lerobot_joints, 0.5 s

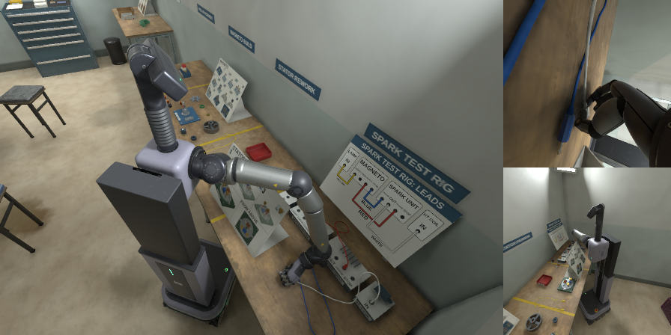R joints 142 82 -70 73 -18 -64 94, -67 -471 2, 10 63 -77, -99 15 0, 3, tips 15 27 90, 15 48 91, 5 37 55, -8 34 50. Torso joints 834. Base. Camera -432 -428 986, 66 19 -73, 30 -95 3
{"j1.pos": 142.0, "j2.pos": 81.8, "j3.pos": -69.9, "j4.pos": 73.5, "j5.pos": -17.6, "j6.pos": -64.4, "j7.pos": 94.5, "grip.pos": 3, "thumb_x.pos": 14.5, "thumb_y.pos": 27.3, "thumb_z.pos": 90.1, "index_x.pos": 15.3, "index_y.pos": 48.4, "index_z.pos": 91.1, "middle_x.pos": 5.5, "middle_y.pos": 36.8, "middle_z.pos": 55.2, "ring_x.pos": -8.1, "ring_y.pos": 33.8, "ring_z.pos": 50.4, "t1.pos": 833.5, "forward.pos": 0.0, "left.pos": 0.0, "turn_left.pos": 0.0}

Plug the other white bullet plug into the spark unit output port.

{"j1.pos": 141.5, "j2.pos": 67.9, "j3.pos": -77.5, "j4.pos": 87.2, "j5.pos": -8.3, "j6.pos": -51.6, "j7.pos": 94.4, "grip.pos": 0, "thumb_x.pos": 16.1, "thumb_y.pos": 38.3, "thumb_z.pos": 84.6, "index_x.pos": 17.6, "index_y.pos": 37.2, "index_z.pos": 84.9, "middle_x.pos": 5.5, "middle_y.pos": 37.8, "middle_z.pos": 52.4, "ring_x.pos": -8.1, "ring_y.pos": 34.8, "ring_z.pos": 48.1, "t1.pos": 833.5, "forward.pos": -0.2, "left.pos": 0.2, "turn_left.pos": 0.0}
